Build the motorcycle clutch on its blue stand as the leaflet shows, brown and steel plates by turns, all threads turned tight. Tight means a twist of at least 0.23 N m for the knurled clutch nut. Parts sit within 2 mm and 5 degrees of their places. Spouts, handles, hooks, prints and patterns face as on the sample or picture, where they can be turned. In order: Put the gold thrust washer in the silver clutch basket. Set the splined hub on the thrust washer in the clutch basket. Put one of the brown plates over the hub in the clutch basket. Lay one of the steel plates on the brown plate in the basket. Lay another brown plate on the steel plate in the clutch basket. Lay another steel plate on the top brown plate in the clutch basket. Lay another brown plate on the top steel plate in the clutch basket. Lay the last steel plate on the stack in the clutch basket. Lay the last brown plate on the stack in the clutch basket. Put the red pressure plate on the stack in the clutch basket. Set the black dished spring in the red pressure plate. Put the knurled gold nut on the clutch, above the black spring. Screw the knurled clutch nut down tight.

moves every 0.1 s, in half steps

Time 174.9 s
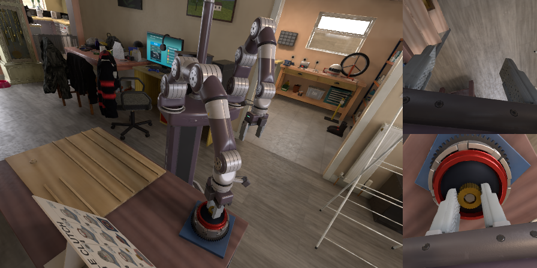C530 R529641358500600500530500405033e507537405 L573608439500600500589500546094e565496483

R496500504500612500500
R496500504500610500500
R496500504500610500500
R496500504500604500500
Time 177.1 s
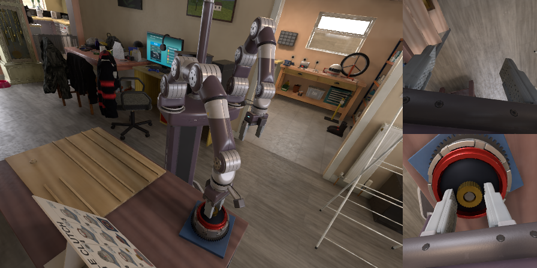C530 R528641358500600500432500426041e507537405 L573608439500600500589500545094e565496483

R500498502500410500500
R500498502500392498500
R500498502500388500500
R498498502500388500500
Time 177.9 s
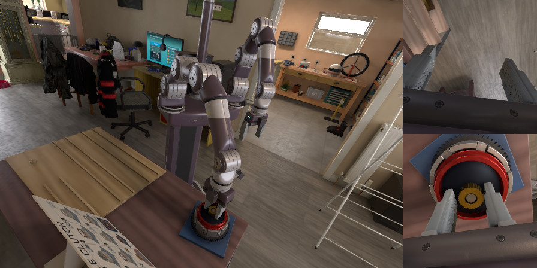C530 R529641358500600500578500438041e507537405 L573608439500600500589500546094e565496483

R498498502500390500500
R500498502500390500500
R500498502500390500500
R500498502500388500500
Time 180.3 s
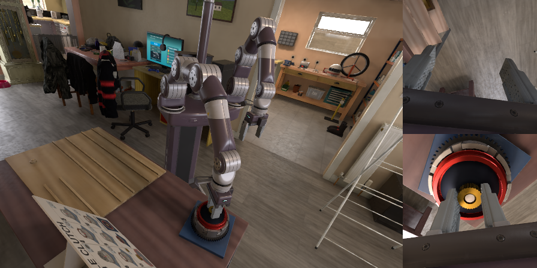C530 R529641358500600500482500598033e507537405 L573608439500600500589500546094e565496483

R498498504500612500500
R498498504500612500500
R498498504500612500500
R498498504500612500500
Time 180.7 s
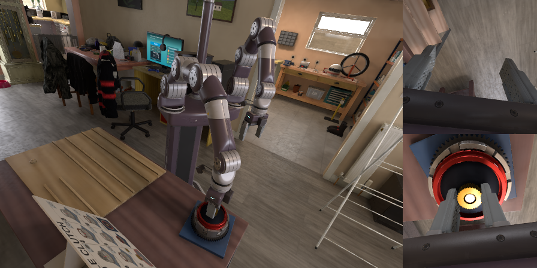C530 R529641358500600500561500579033e507537405 L573608439500600500589500546094e565496483

R498498504500614500500
R498498504500614500500
R498498504500612500500
R498498504500612500500
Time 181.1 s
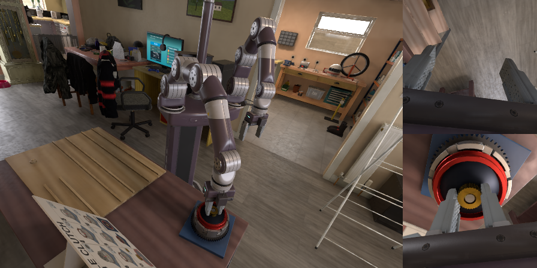C530 R529641358500600500600500508033e507537405 L573608439500600500589500546094e565496483

R498498504500612500500
R496498504500612500500
R496498504500614500500
R496498504500614500500
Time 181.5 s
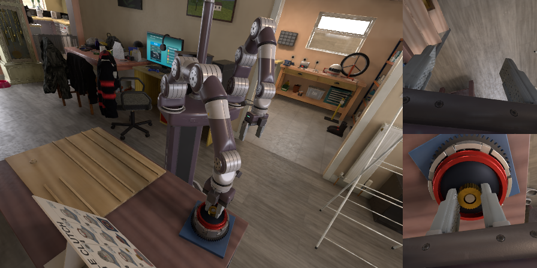C530 R529641358500600500573500431033e507537405 L573608439500600500589500546094e565496483

R496498504500612500500
R496498504500612500500
R496498504500612500500
R496498504500612500500
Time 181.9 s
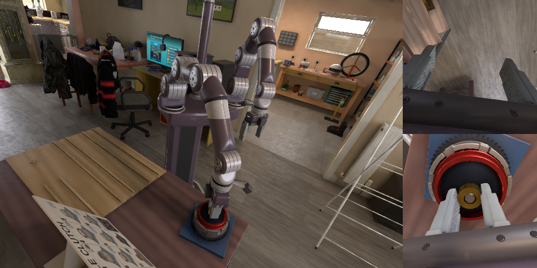C530 R529641358500600500498500400033e507537405 L573608439500600500589500546094e565496483

R496498504500614500500
R496498504500614500500
R496498504500602500500
R496498506500562500500
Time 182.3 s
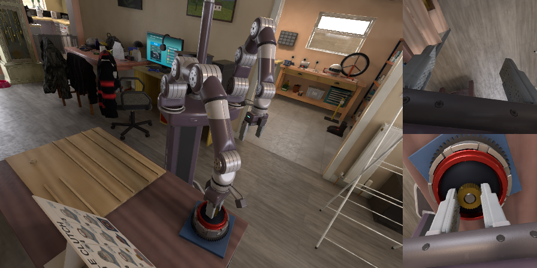C530 R529641358500600500430500429033e507537405 L573608439500600500589500546094e565496483

hold
hold
R498498502500500500500
hold
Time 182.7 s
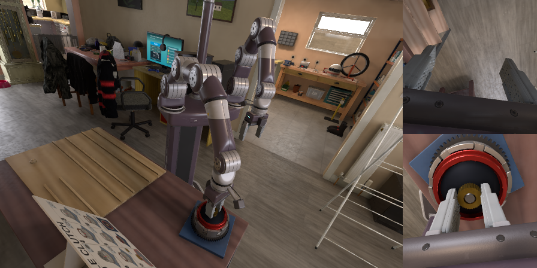C530 R529641358501600500427500431033e507537405 L573608439500600500589500545094e565496483

hold
hold
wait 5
R498498502500500500510
R498498504500500500508
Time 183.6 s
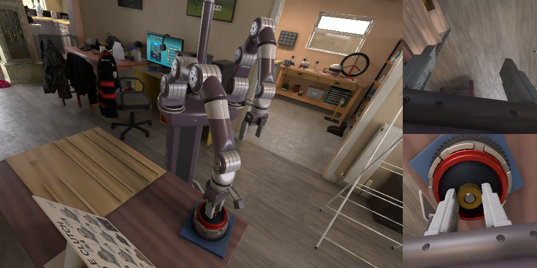C530 R529641358500600500427500431043e507537405 L573608439500600500589500545094e565496483

R498498504502502502500
R498498504
R500498502500486500500
R500498502498444498500
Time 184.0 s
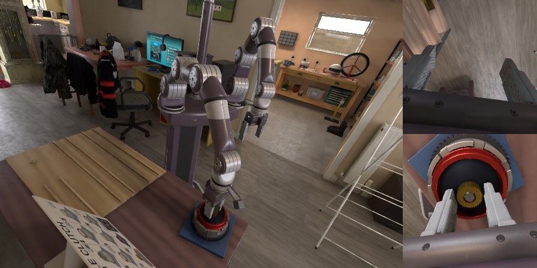C530 R528641358500600501430500429041e507537404 L573608439500600500589500545094e565496483

R498498502500406500500
R498498502500392500500
R500498502500390500500
R500498502500390500500
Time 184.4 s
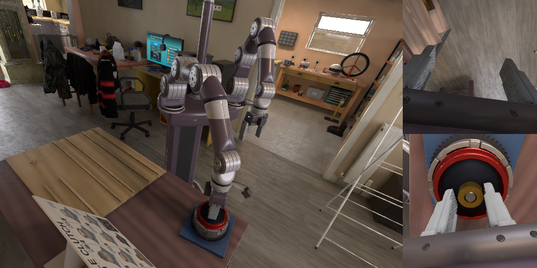C530 R528641358500600500498500400041e507537405 L573608439500600500589500545094e565496483

R500498502500388500500
R500498502500388500500
R500498502500390500500
R498498502500390500500
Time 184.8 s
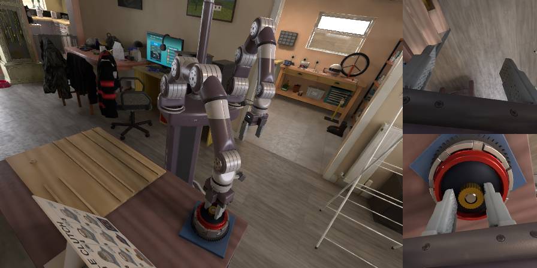C530 R529641358500600500573500431041e507537405 L573608439500600500589500546094e565496483

R498498502502390500500
R500498502502390500500
R500498502500388500500
R500498502500388500500
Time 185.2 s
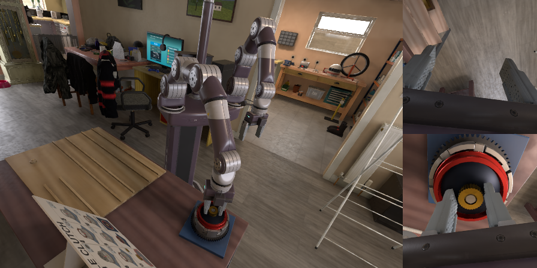C530 R528641358500600500600500508041e507537405 L573608439500600500589500546094e565496483

R500498502500390500500
R498498502500390500500
R498498502500390500500
R500498502500388500500
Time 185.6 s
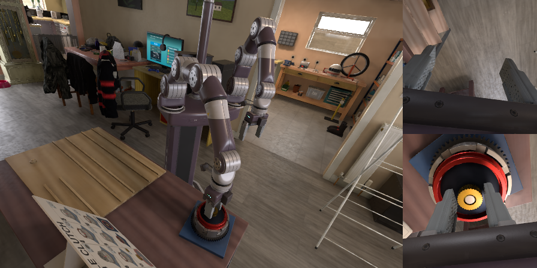C530 R528641358500600500561500579041e507537405 L573608439500600500589500545094e565496483

R500498502500388500500
R500498502500390500500
R498498502500404500500
R498498502500444500500
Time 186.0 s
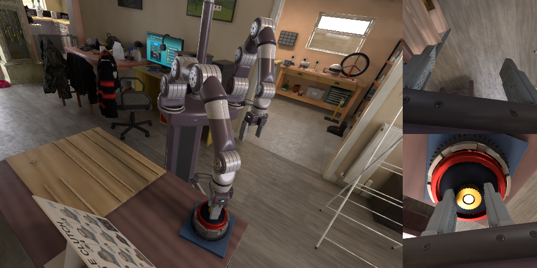C530 R528641358500600500486500599041e507537405 L573608439500600500589500545094e565496483

hold
hold
R500498502500500500460
hold
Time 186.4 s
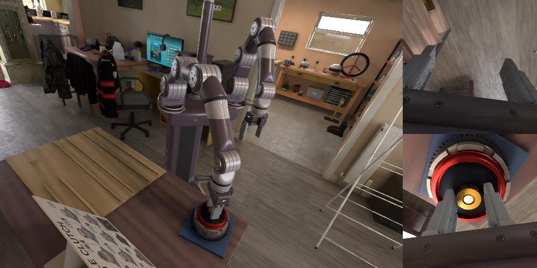C530 R529641358500600500478500598033e507537405 L573608439500600500589500546094e565496483

hold
hold
R498498504500514500500
R498498504500554500500
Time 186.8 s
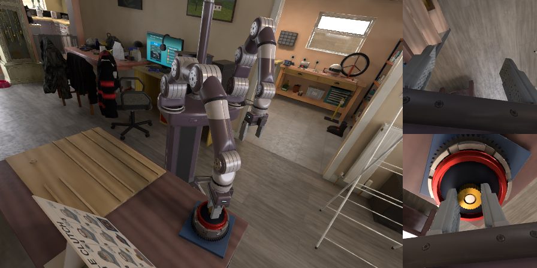C530 R529641358500600500482500598033e507537405 L573608439500600500589500546094e565496483

R498498504500590500500
R498498504500606500500
R498498504500608500500
R498498504500608500500
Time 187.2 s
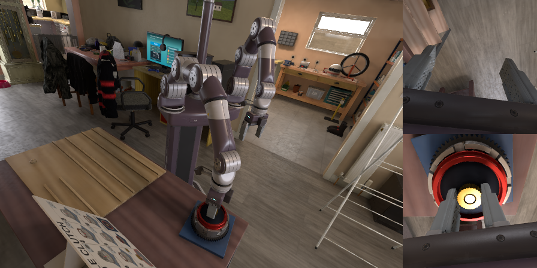C530 R529641358500600500552500586033e507537405 L573608439500600500589500546094e565496483

R498498504500608500500
R498498504500608500500
R498498504500608500500
R498498502500608500500
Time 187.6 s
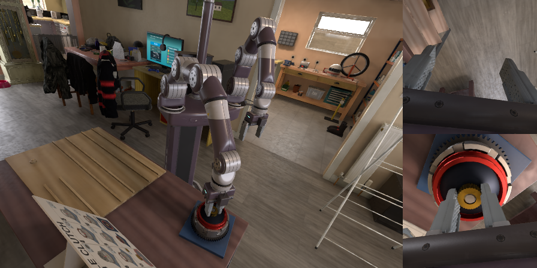C530 R529641358500600500598500522033e507537405 L573608439500600500589500546094e565496483

R498498502500608500500
R498498502500606500500
R496498502500606500500
R496498502500608500500
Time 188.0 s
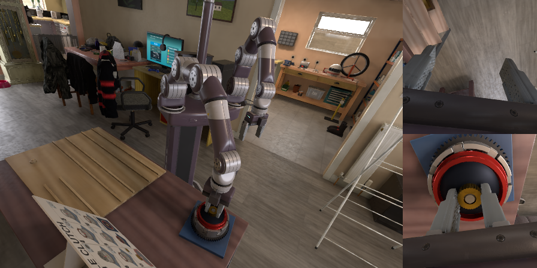C530 R529641358500600500584500446033e507537405 L573608439500600500589500546094e565496483

R496498502500608500500
R496498504500608500500
R496498504500604502500
R496498504500594502500
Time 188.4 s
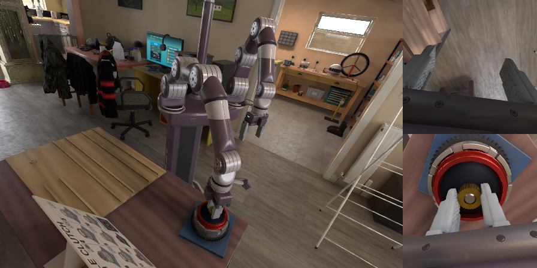C530 R529641358500600500521500402033e507537405 L573608439500600500589500546094e565496483

R496498504500580500500
R496498504500564500500
R496498504500552500500
R496498504500538500500
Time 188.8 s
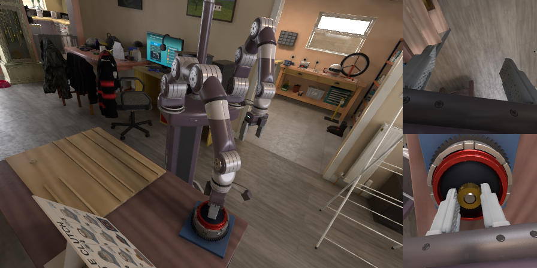C530 R529641358500600500472500404032e507537405 L573608439500600500589500545094e565496483

R496498504500526500500
hold
hold
R498498502500500500500
hold
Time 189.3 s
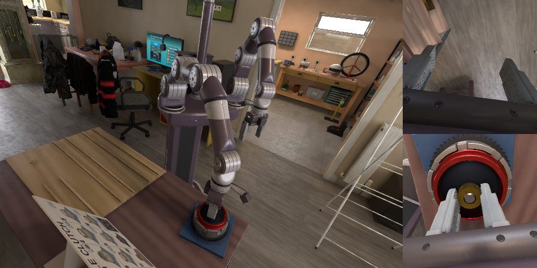C530 R529641358500600500463500407032e507537405 L573608439500600500589500546094e565496483

hold
hold
hold
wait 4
R500498502500500500524
